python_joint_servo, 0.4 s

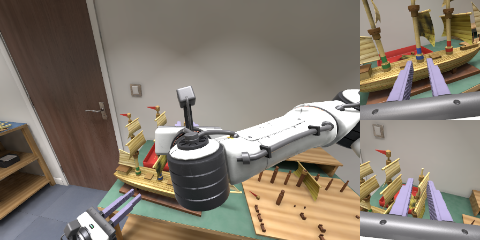R joints 107 23 -91 128 34 -110 -78, 521 -85 443, 96 -13 -26, -14 -99 -2, 29. L joints 10 43 -38 103 -42 5 81, 546 106 146, 75 -66 -9, -66 -75 0, 30. Torso joints 389. Base. Camera 161 -13 624, 91 -14 -40, -15 -99 0
right.servo_j([1.875, 0.410, -1.584, 2.240, 0.601, -1.913, -1.354])
right.gripper.move(0.029)
left.servo_j([0.178, 0.748, -0.663, 1.801, -0.736, 0.081, 1.419])
left.gripper.move(0.030)
torso.move(0.389)
base.move(0.000, 0.000, 0.000)

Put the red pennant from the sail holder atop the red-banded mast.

right.servo_j([1.799, 0.795, -1.522, 2.363, 0.685, -1.586, -1.529])
